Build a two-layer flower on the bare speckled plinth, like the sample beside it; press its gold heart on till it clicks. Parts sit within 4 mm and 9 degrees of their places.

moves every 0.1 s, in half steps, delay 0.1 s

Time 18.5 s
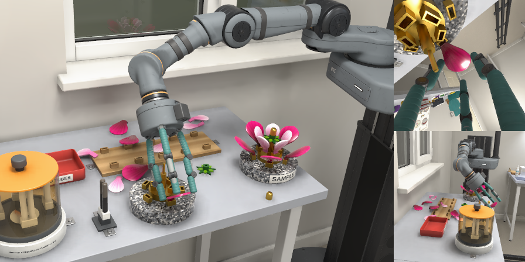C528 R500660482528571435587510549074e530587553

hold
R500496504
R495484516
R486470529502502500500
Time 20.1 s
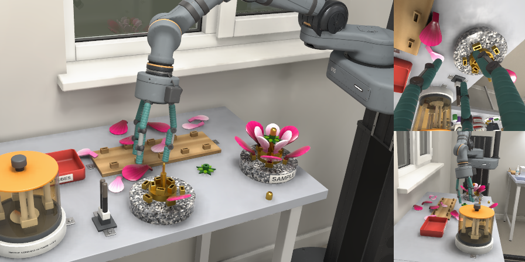C528 R480661519486596476598516510077e536560558

R467534548521522515500e501514488
R467540544519520515500e497522486
R476538528513514509500
R485532513506506504500
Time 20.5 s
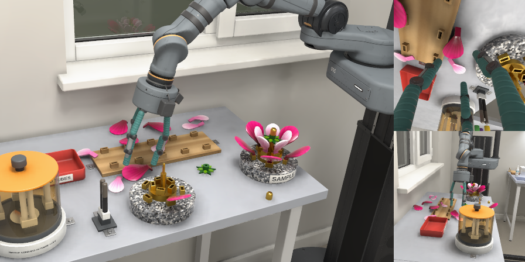C528 R474669528475596492597525498077e535563556

R494520506502502502500
hold
R500500502
hold
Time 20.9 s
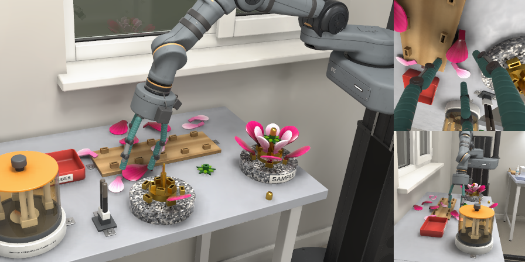C528 R473671528474596492597526498077e534565556

R498502498502500500500
R494516498504500500500
R490530497504500498500
R490534497504502498500
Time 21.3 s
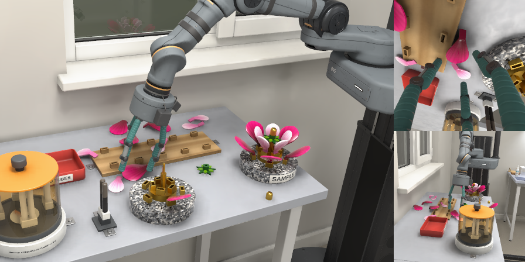C528 R472674528475597494597525498077e533569554

R492528497
R496518498
R498510500
R498504500
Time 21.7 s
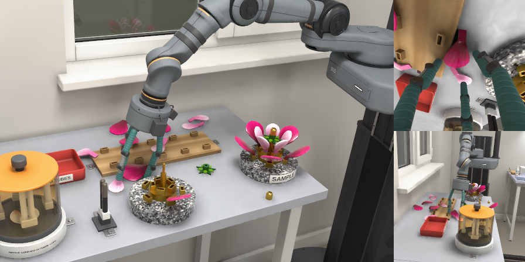C528 R471678527475597495597525498077e532573552

hold
hold
R500500502500500500475
hold
hold
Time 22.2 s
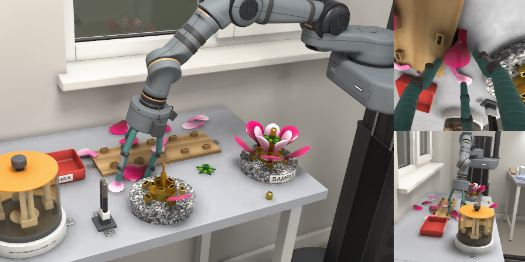C528 R471679528475597495597525498072e532573552

hold
hold
hold
hold
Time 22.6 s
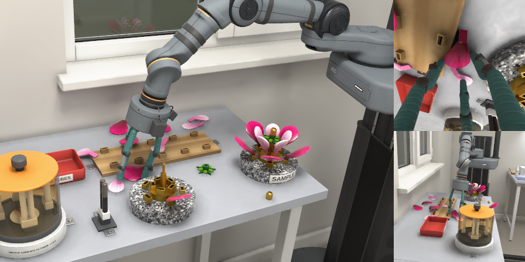C528 R471679528475597495597525498064e532573552

hold
R500498498
R500490498
R500484500
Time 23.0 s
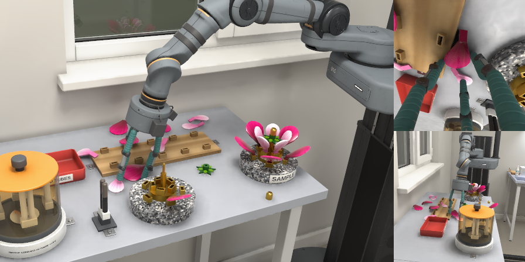C528 R471678527475597495597525498064e532573552

R500478502
R500476500
R500476500
R500480500
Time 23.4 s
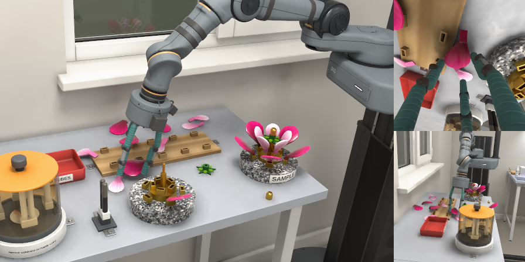C528 R471673527475597495597525498064e533569553

hold
hold
hold
hold
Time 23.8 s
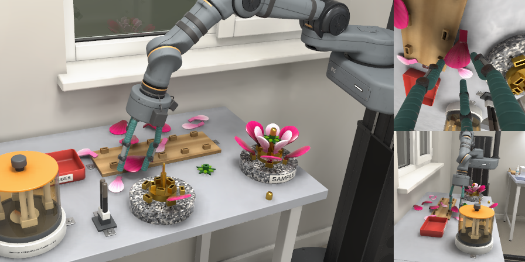C528 R471672528475597495597525498064e533568553

R502480494500506504500
R503462490499512510500
R505458486501520514500
R505464484501528518500
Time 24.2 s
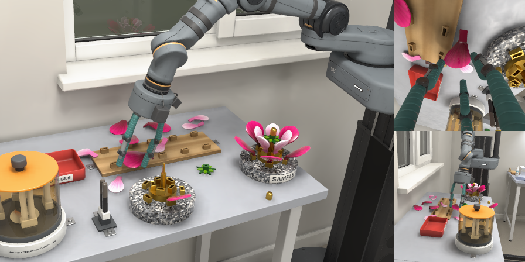C528 R471665526468595497594531489064e537562551

R503470480501530520500
R503474480499530522500
R505476482496530524500
R505478484496528524500
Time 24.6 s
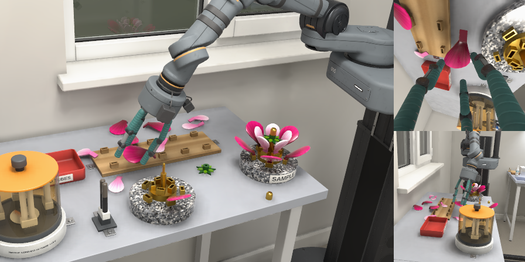C528 R472660522454589505584545469064e543558546

R503478482494528524500
R503480482494528524500
R503482484494528526500
R503484484492526526500
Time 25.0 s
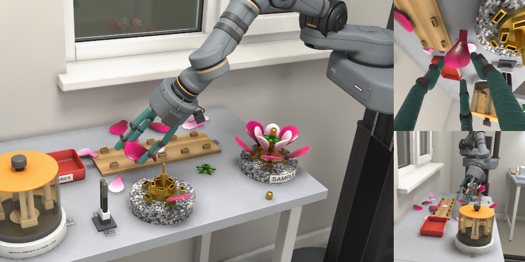C528 R473655518440579513566557452064e549560541

R503484482490526527500
R505484484490524527500
R505486480490522527500
R505488482488522527500
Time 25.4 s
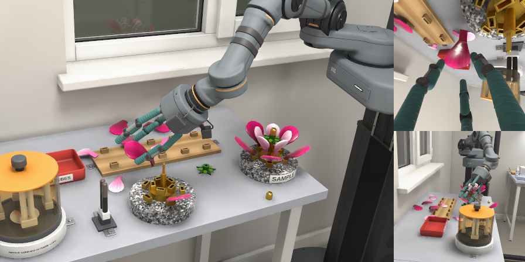C528 R474651514427566520541565436064e554565536

R505490482488522527500
R505494482488520527500
R505506482488516525500
R505518484491514521500
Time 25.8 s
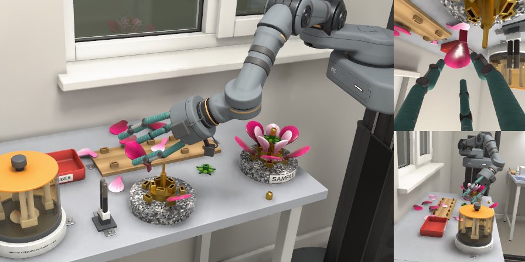C528 R475651510420554525521564426064e558573530

R503524490495508514500
R500522496
R500514502
hold
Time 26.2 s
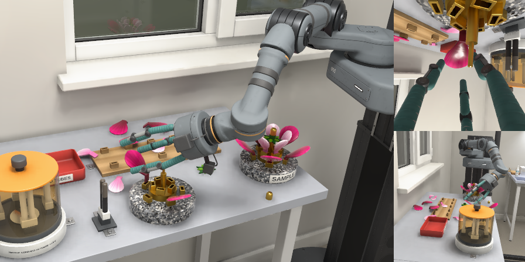C528 R475655509417549527514564424064e559580527

hold
hold
R498504498
R498506498498500498500
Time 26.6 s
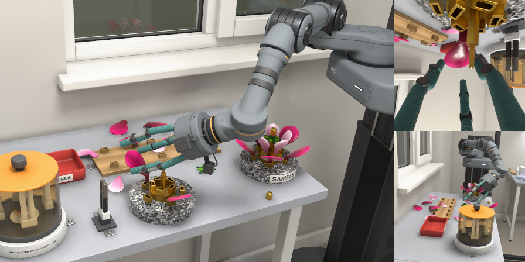C528 R475656509417550526514564424064e559580527

R498506500
R498506502
R500506502
R500506500
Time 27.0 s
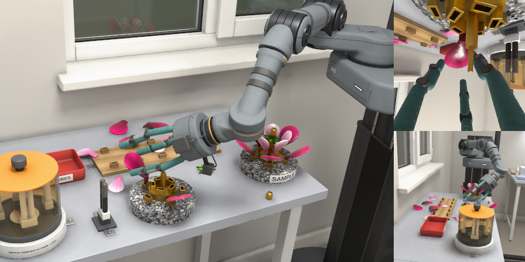C528 R475656509418550526514563424064e559581528

R502506498
hold
hold
R500502498
R502496498
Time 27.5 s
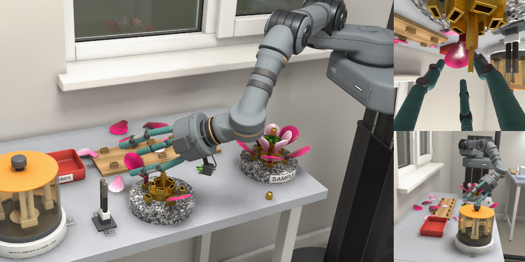C528 R475656509418551526515563424064e559581528

hold
hold
hold
hold
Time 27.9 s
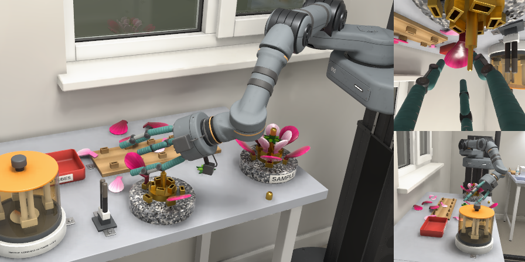C528 R475656509418551526515563424064e559580528

R498498502502500502500
R496496504
hold
hold
hold
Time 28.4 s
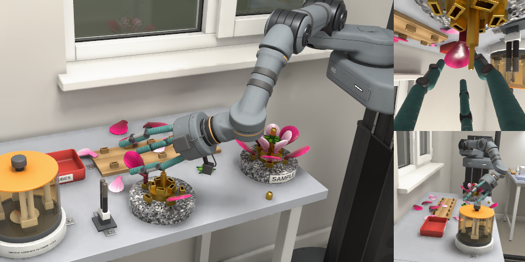C528 R474655509417550526514564424064e559580528

hold
R502502500500498500500
R502504500
R500504500
R500506498
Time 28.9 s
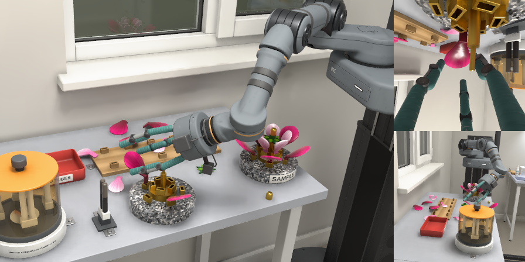C528 R475656510417550526515564424064e559581528

R500508498
hold
hold
hold
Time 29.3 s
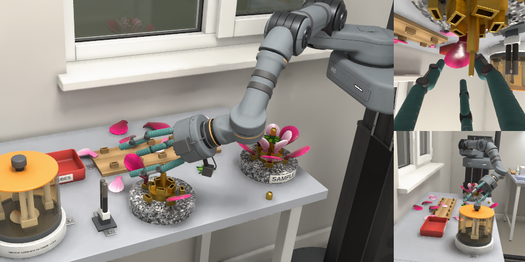C528 R475657509417550526515564424064e559581528

R500506500
R500512500498500502500
R500512500
R502508500500502500510
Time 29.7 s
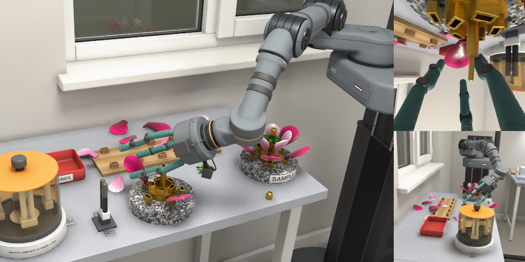C528 R475659509417549525514563424064e559583528

hold
R500500500500500500500
hold
R502498500
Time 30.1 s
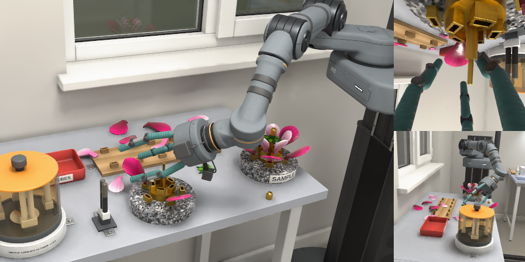C528 R475659510417549526514563424074e559583527

R516488495
R529474492500500498491
R520446507502496494500
R500426528507492488500
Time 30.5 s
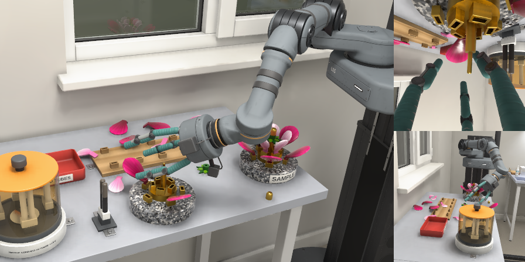C528 R479653509417551525516564425069e561576528

R485434545509488479500
R479456549512482473500
R477474549514480473500
R481484545514478473500
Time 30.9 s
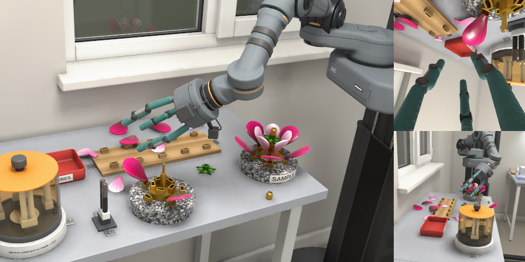C528 R475642520426564519539565435065e558559541

R483492545512478473500
R485496545510478475500
R485500545510476475500
R487502543510474475500
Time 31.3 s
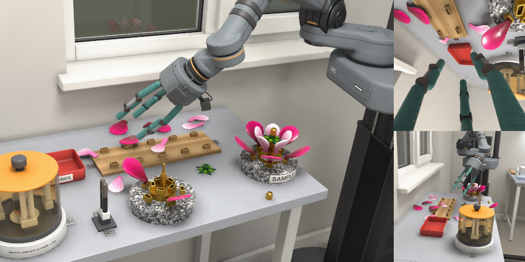C528 R472641529435575513559561447065e553550551

R489506541508474474500
R491508540508474476500
R493508542508472476500
R495510542506472476500
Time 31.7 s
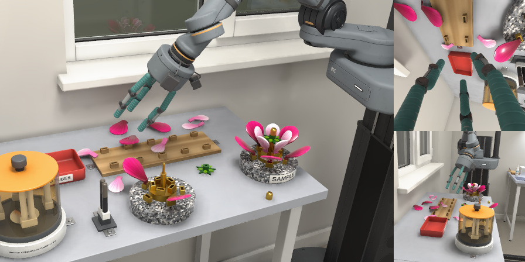C528 R470643538448585506579551464065e547545559

R495512542505472478500
R495514542503470478500
R497516542503468478500
R497518540501468480500
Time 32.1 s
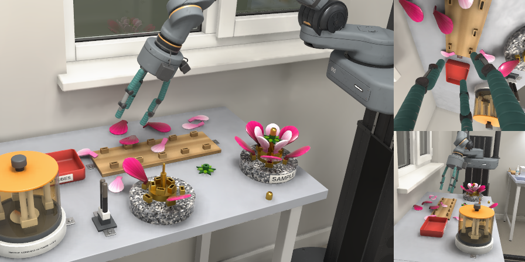C528 R469646548464593498592536487065e542545567

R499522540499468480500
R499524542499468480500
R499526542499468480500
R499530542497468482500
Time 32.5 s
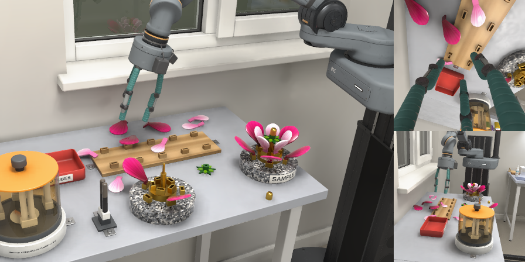C528 R469651557480597491597521509065e535551576

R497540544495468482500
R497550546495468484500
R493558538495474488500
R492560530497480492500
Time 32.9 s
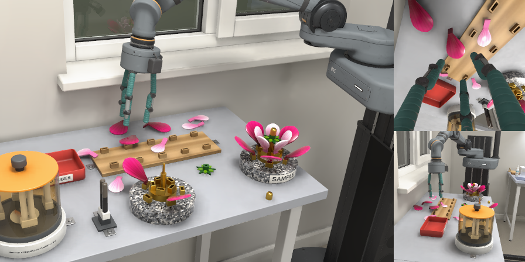C528 R468661565492598484596512527065e528565584

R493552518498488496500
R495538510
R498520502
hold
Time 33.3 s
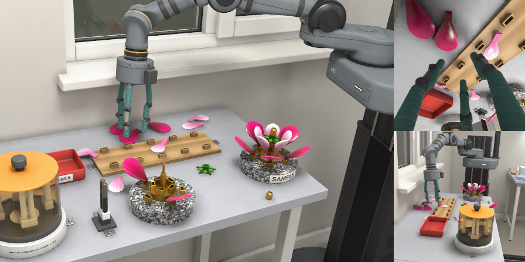C528 R467670568495598483594510532065e525574585

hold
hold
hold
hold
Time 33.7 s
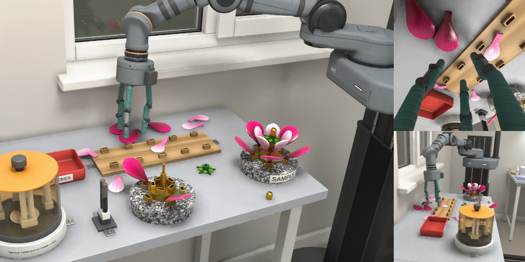C528 R467669568495598483594510532065e525574585

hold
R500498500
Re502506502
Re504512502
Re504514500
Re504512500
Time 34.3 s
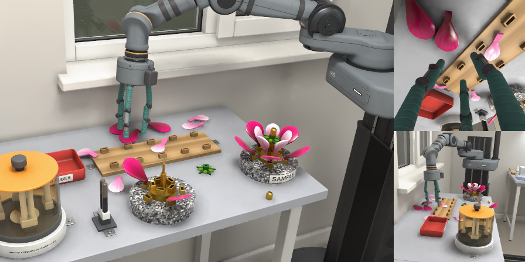C528 R467669568495598483594510532065e526576585

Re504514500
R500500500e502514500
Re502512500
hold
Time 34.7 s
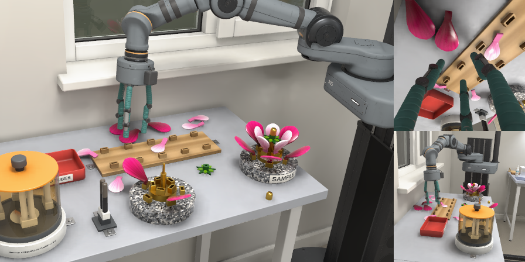C528 R467669568495598483594510532065e526579586

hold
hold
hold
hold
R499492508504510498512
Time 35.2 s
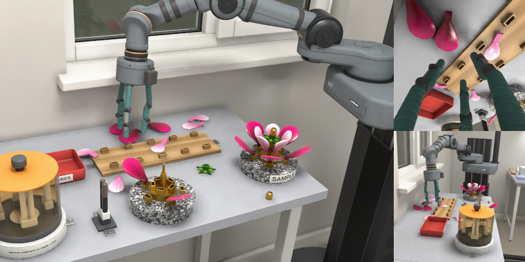C528 R467669568495598483594510532065e526579586

R497486516510518497500
R497488518514524497500
R497496518516528497500
R497500520518530497500
